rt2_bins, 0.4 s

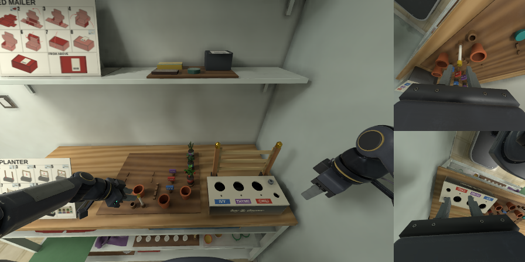R 273 -358 333, 15 7 -99, -43 90 0, 41. L 367 286 150, 35 -36 -87, 71 70 0, 33. Base. Camera 58 -1 720, 81 -1 -58, -1 -100 0

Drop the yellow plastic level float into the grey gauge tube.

0 129 128 128 128 128 128 159 137 119 105 128 128 128 179 128 128 128
